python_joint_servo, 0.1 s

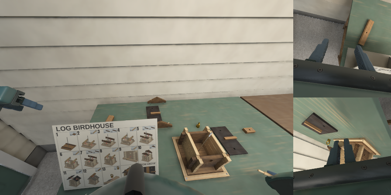R joints 49 115 -119 99 25 42 -6, 185 -535 84, 67 34 -66, -72 51 -47, 11. L joints 105 91 -88 117 -94 80 26, 428 423 328, 47 -1 -88, -2 -100 0, 63. Torso joints 500. Base. Head -5 38. Camera 115 -8 591, 78 -7 -62, -9 -100 0
right.servo_j([0.864, 2.014, -2.084, 1.721, 0.439, 0.732, -0.113])
right.gripper.move(0.011)
left.servo_j([1.838, 1.585, -1.539, 2.043, -1.648, 1.399, 0.450])
left.gripper.move(0.063)
torso.move(0.500)
base.move(0.000, 0.000, 0.000)
head.move(-0.088, 0.664)

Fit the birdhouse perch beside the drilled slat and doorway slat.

right.servo_j([0.784, 2.067, -2.099, 1.892, 0.519, 0.737, 0.053])
right.gripper.move(0.000)
